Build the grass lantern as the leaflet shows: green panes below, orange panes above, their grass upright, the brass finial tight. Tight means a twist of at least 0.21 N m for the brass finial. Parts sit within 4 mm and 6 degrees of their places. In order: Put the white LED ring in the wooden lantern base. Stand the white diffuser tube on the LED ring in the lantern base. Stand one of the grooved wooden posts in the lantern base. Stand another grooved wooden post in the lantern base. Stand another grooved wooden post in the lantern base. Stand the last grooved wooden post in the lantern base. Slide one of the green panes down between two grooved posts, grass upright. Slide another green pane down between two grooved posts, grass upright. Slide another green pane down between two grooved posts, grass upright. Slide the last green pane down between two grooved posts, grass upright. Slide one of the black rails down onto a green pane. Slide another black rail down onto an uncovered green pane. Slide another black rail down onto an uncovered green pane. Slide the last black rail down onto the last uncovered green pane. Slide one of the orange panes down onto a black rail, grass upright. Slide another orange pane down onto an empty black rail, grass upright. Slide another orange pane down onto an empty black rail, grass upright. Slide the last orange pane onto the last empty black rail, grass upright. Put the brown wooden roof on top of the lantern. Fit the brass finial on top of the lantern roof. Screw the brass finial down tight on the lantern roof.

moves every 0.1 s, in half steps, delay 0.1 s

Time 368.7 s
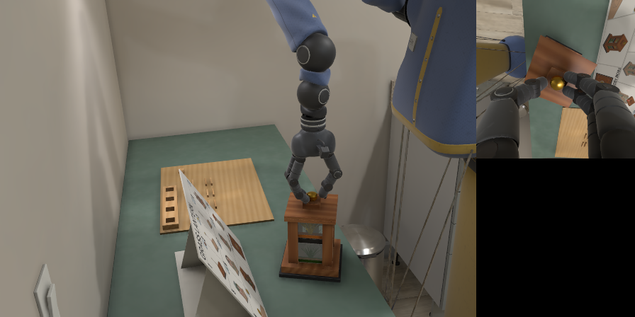C524 R538657539500600500401500483028t500474677i515524678m485524678e507498613

hold
Rt500506500i500496500m500495500
Rt500506500i500495500m500499500
Rt500502499i500499500
Rt500505498i500497499m500496499
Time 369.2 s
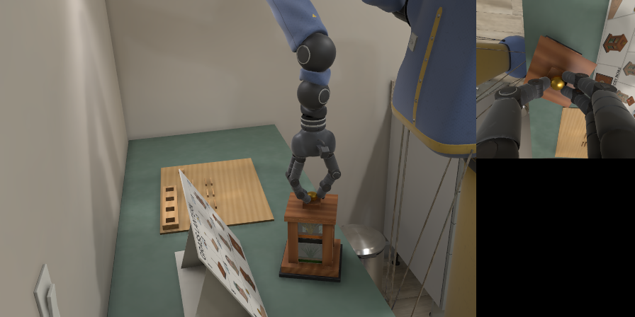C524 R538657539500600500401500483019t500479677i515521679m485521678e507498613

Rt500508497i500495498m500493498
Rt500509496i500494497m500492497
R503500497500528500500t500510496i500493497
R503498497500568500500i500493498
R503498497500590500500m500493498
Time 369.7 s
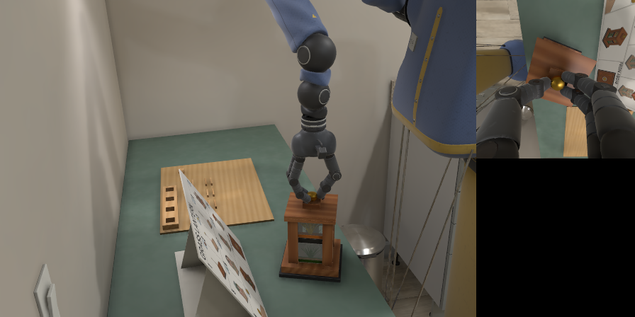C524 R538657538500600500400500508017t500481676i515520678m485520678e506501614

R502498496500596500500e485526513
R502498496500594500500
R501498498500594500500
R501498498500596500500e486528518
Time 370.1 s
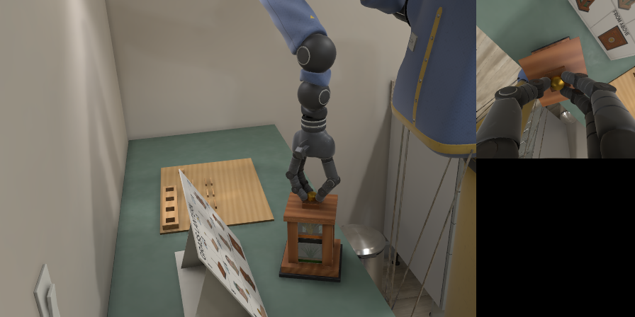C524 R538657538500600500431500573018t500479677i515520678m485519677e502507617

R499498497500596500500
R501498498500480500500
hold
hold
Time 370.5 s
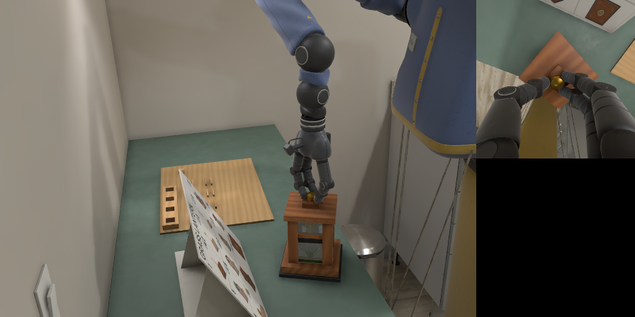C524 R538657538501600500441501581019t500478677i515521678m485517677e502508619

hold
hold
hold
Rt500511496i500490497m500493498
R503498499500502500500t500518493i500484495m500488496
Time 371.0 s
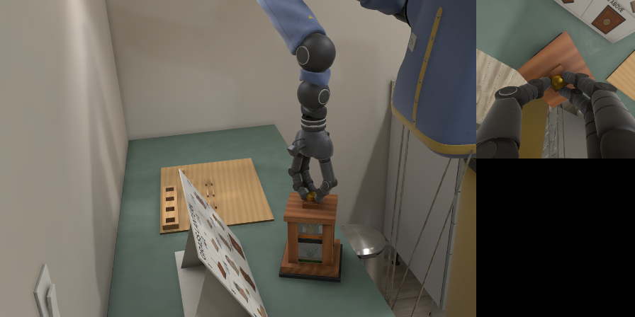C524 R538657538500600500439500579016t500480676i515521678m485517677e502508618

R503498499500520500500t500522491i500481493m500485494
R502498496500542500500t500516494i500485495m500490496
R502498496500550500500i500486495e494514504
R502498496500550500500
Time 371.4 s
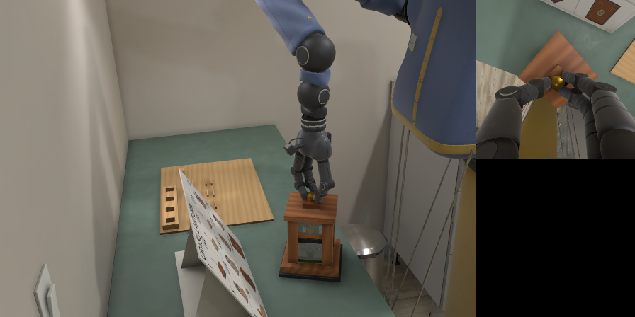C524 R538657538500600500461500592015t500481677i515521678m485516677e501510619

R501498498500550500500
R501498498500552500500m500490496
R501498498502552501500
R501498498503550499500t500519492i500484494m500488495e496512505
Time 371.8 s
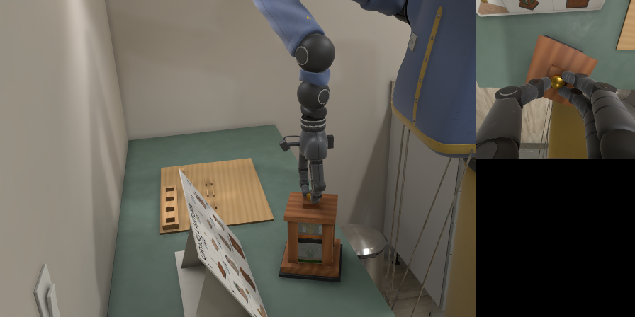C524 R538657538500600500505500600015t500480677i515520678m485516677e499513620

R503498499501550498500t500521491i500483494m500487495
R503498499500550500500t500522490i500482493m500486494
R503498499500550500500
R502498501500550500500e495512506
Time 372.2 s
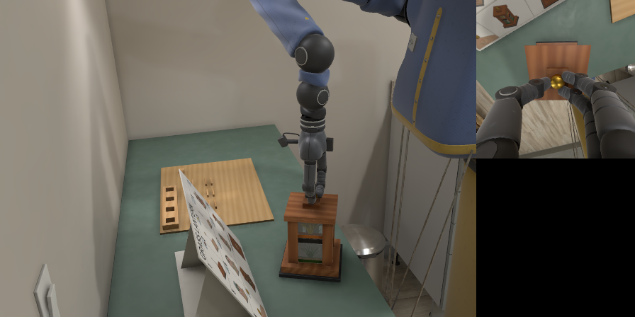C524 R537657537500600500538500593015t500481677i515520678m485515677e498517622

R502498501500552500500
R503498499500552500500
R502498501500550500500
R502498501501550498500
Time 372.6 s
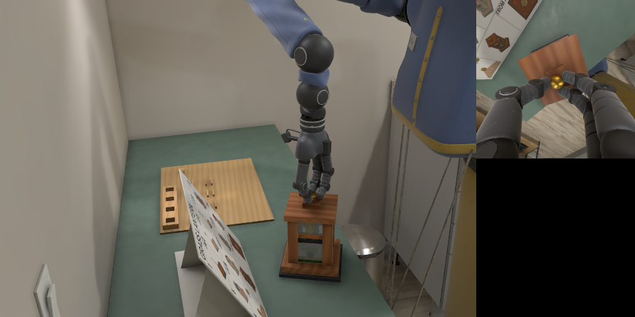C524 R537657537500600500571500571015t500481677i515520678m485515677e497519623

R504498502501550498500
R504498502502552501500e496512505
R504498502502552501500
R504498502501550498500
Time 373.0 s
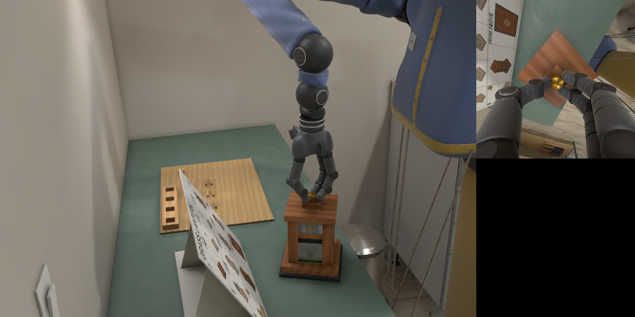C524 R537657538499600500593501538015t500481677i515520678m485515677e496522624

R504498502501550498500e495514511
R504498502501550498500
R506498501501538498500
R506498501500524500500
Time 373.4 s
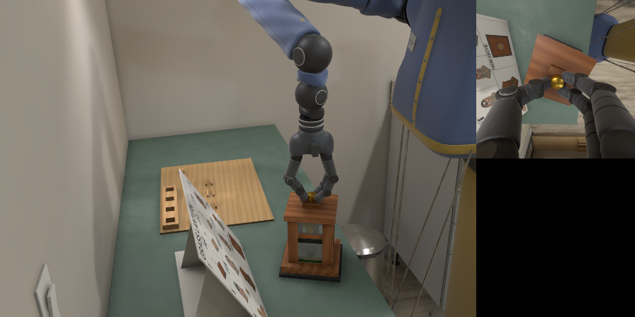C524 R536657538500600500600500504014t500481677i515519678m485516677e495525626

R503498499500498500500
hold
hold
hold
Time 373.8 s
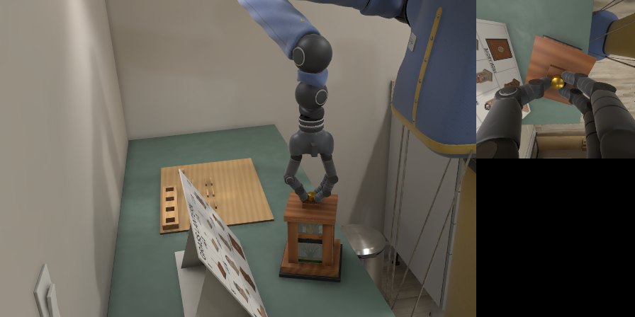C524 R536657538500600500600500505015t500481677i515520678m485516677e495525626

hold
R503498499500506500500
R503498499500514500500
R503498499500518500500
R503498497500520500500
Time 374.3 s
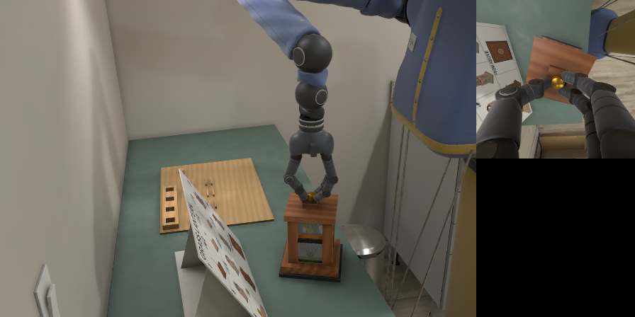C524 R536657538500600500600500498014t500481676i515520678m485516677e495526626

R503498497501520498500
R503498497501518498500
R503498497500512500500
hold
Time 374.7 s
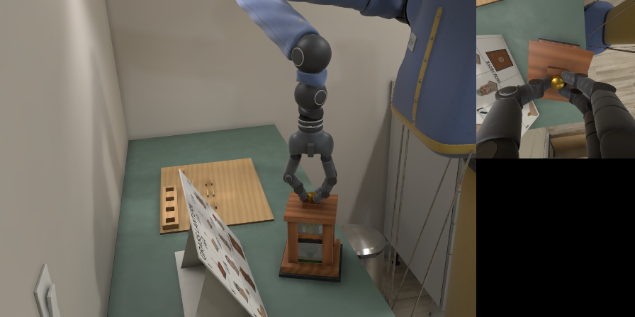C524 R536657538500600500599500486014t500481676i515519678m485516677e495527626

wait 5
Rt500511496i500491497m500492497
Rt500501500i500499500m500499500
Rt500498500i500501500m500501500
Rt500498500i500503500m500503500
Rt500497500i500504500m500504500
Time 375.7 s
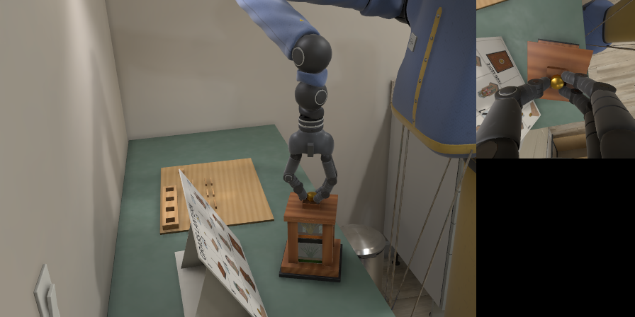C524 R537657538500600500599500485018t500478677i515521678m485517677e495527626

Rt500492499i500508500m500509500
Rt500482499i500518500m500517501
R503498499t500482500i500523500m500519501
Rt500488500
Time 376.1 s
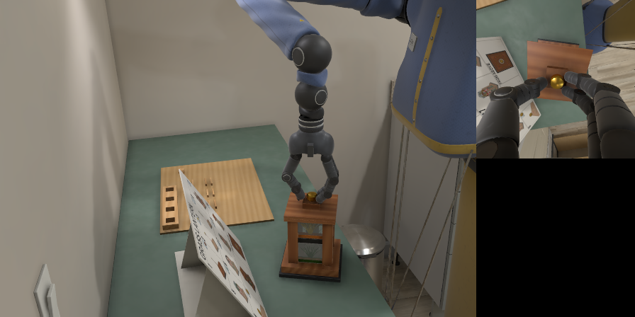C524 R536657538500600500599500484042t500466676i515532678m485529678e495527626

Ri500506500m500508500
Ri500498500
hold
hold
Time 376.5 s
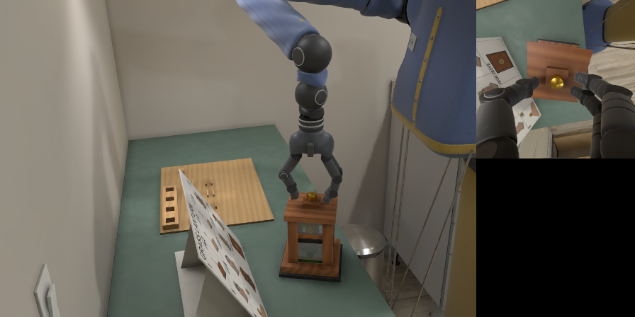C524 R537657538500600500599500484061t500458677i515542678m485540678e495527626

hold
hold
hold
R503488499
R503472499
